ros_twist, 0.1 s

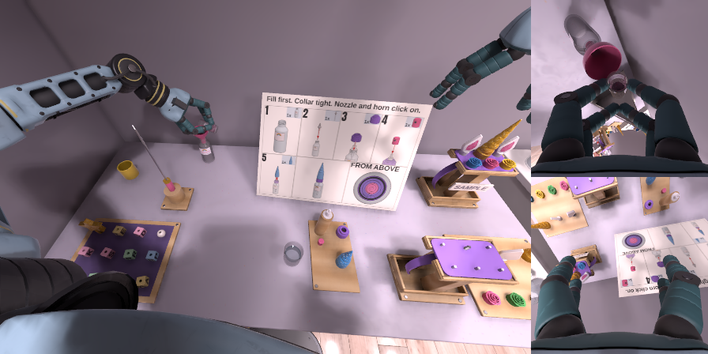R 527 -233 363, 0 0 -100, 0 100 0, 112, tips 19 -66 131, 19 66 131, -19 66 131, -19 -66 131. L 557 337 167, 38 -51 -77, 84 -15 52, 20, tips 19 16 131, 19 -20 131, -19 -7 127, -19 7 127. Base. Head 17 52. Camera 126 23 559, 59 18 -79, 29 -96 0

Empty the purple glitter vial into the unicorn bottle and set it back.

right_twist: {linear: {x: 0.000, y: 0.000, z: 0.000}, angular: {x: 0.00, y: 0.00, z: 0.00}}
right_gripper: {position: 0.112}
right_thumb: {thumb_x: 0.000, thumb_y: 0.000, thumb_z: 0.000}
right_index: {index_x: 0.000, index_y: 0.000, index_z: 0.000}
right_middle: {middle_x: 0.000, middle_y: 0.000, middle_z: 0.000}
right_ring: {ring_x: 0.000, ring_y: 0.000, ring_z: 0.000}
left_twist: {linear: {x: -0.004, y: 0.018, z: 0.017}, angular: {x: -0.85, y: -0.01, z: -0.05}}
left_gripper: {position: 0.005}
left_thumb: {thumb_x: 0.000, thumb_y: 0.000, thumb_z: 0.000}
left_index: {index_x: 0.000, index_y: 0.000, index_z: 0.000}
left_middle: {middle_x: 0.000, middle_y: 0.000, middle_z: 0.000}
left_ring: {ring_x: 0.000, ring_y: 0.000, ring_z: 0.000}
cmd_vel: {linear: {x: 0.000, y: 0.000}, angular: {z: 0.00}}
head: {pan: 0.00, tilt: 0.00}
